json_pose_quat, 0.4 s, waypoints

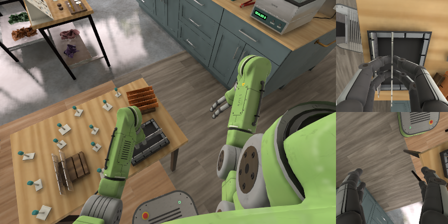R 384 -414 973, 0 0 -100, 19 98 0, 126, tips 18 -74 147, 18 74 147, -18 74 147, -18 -74 147. L 433 15 830, 2 1 -100, 97 24 3, 0, tips 18 6 145, 18 -6 145, -18 -6 145, -18 7 145. Base. Camera 98 -24 1592, 51 -17 -84, -32 -95 0
{"right": {"position": [0.384, -0.414, 0.973], "rotation": [0.000, -0.096, -0.995, -0.002], "gripper": 0.126, "thumb": [0.018, -0.074, 0.147], "index": [0.018, 0.074, 0.147], "middle": [-0.018, 0.074, 0.147], "ring": [-0.018, -0.074, 0.147]}, "left": {"position": [0.433, 0.015, 0.830], "rotation": [0.006, 0.615, 0.788, 0.012], "gripper": 0.000, "thumb": [0.018, 0.006, 0.145], "index": [0.018, -0.006, 0.145], "middle": [-0.018, -0.006, 0.145], "ring": [-0.018, 0.007, 0.145]}, "base": [0.000, 0.000, 0.000]}

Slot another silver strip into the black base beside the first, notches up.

{"left": {"position": [0.432, 0.015, 0.817], "rotation": [0.005, 0.615, 0.788, -0.003], "thumb": [0.018, -0.017, 0.131], "index": [0.018, 0.027, 0.122], "middle": [-0.018, 0.029, 0.121], "ring": [-0.018, -0.027, 0.122]}}
